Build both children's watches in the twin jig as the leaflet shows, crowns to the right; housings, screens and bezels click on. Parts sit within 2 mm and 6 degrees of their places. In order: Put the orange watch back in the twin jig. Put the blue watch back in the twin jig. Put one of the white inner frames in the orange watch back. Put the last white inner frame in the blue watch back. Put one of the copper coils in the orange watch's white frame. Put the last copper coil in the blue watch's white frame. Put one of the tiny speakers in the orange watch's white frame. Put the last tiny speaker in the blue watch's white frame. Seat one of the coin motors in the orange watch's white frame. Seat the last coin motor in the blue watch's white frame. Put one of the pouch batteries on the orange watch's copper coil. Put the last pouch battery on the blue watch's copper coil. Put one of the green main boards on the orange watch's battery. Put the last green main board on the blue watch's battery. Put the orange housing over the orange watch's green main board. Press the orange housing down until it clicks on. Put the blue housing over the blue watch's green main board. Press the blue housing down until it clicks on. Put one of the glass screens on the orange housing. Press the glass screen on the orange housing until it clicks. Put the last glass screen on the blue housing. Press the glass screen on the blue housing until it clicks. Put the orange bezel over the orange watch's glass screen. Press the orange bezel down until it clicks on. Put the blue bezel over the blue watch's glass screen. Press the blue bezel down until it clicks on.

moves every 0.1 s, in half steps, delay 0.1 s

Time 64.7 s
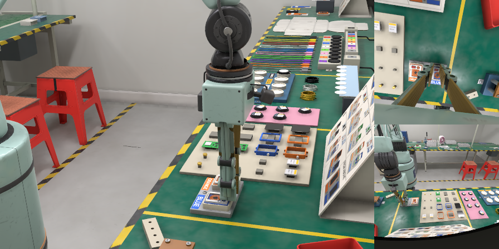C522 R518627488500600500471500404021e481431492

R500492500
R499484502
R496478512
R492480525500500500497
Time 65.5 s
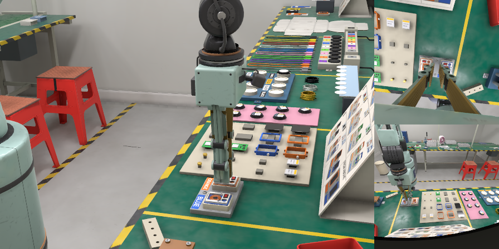C522 R514622500500600500471500404018e476426499

R471504604
R471508604
R474514594
R477520582
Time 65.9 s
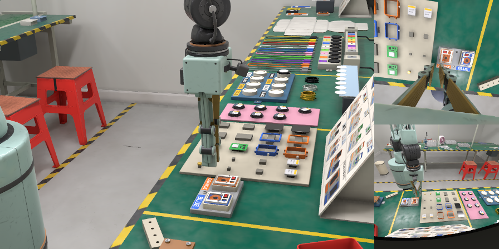C522 R509623521500600499471499404018e475425515

R482520563
R487518545
R494514526
R497508514
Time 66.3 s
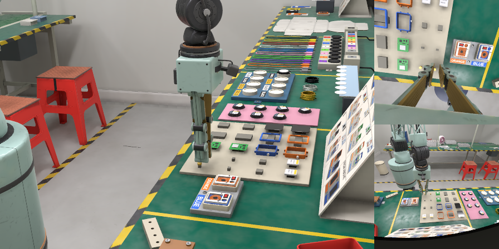C522 R505627533500600499471499404018e476428526

hold
R499500502
hold
R500502500500500500500
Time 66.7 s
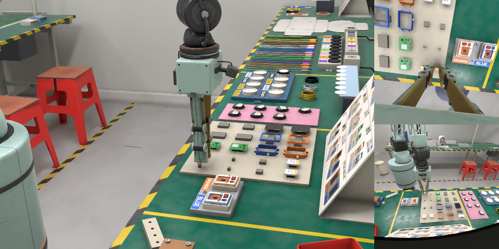C522 R505627534500600500471500404018e477428527

R500500500
hold
hold
hold
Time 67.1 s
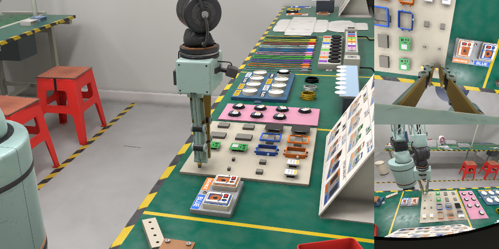C522 R505627534500600500471500404018e477428527

R498510499
R499516497
R499518497
R498512499
R500506500
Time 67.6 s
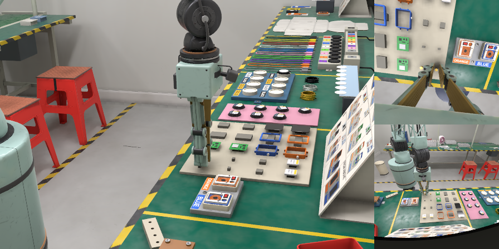C522 R505630533500600500471500404018e479430528

R500504500
hold
R500500500500500500492
hold
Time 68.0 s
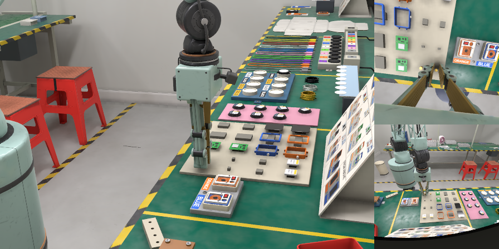C522 R505631533500600500471500404018e480431528

hold
hold
R500500500500500500497
hold
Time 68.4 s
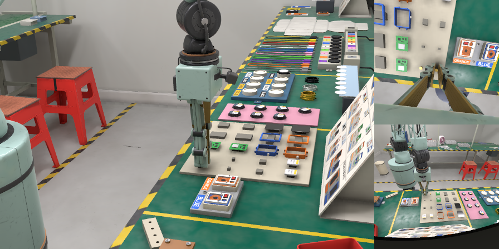C522 R505631533500600500471500404010e480431528

hold
hold
R500490500
R501478498
R504468491
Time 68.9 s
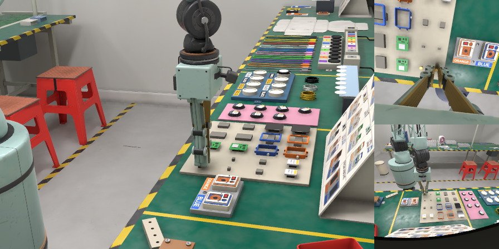C522 R505630533500600500471500404009e479431528

R512468479
R525472459
R535480442
R543490425
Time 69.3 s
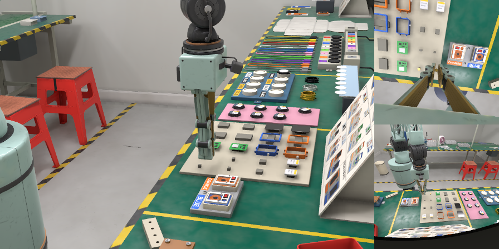C522 R508623527500600500471500404009e475426523

R547498418
R546504420
R542510429
R531514446
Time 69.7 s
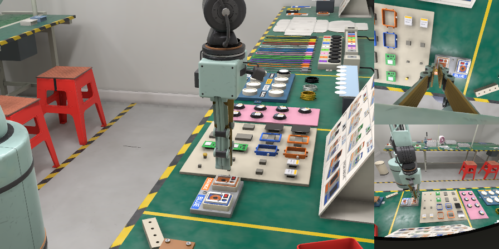C522 R518623511499600501471501404009e478427510

R523514462
R513510478
R506506487
R503504495
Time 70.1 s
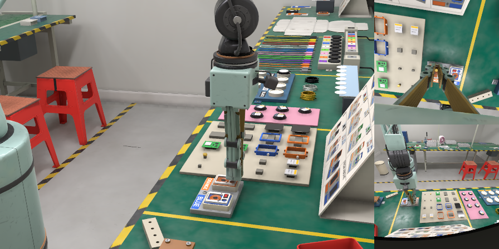C522 R522625504499600501471501404009e481430504

hold
hold
hold
hold
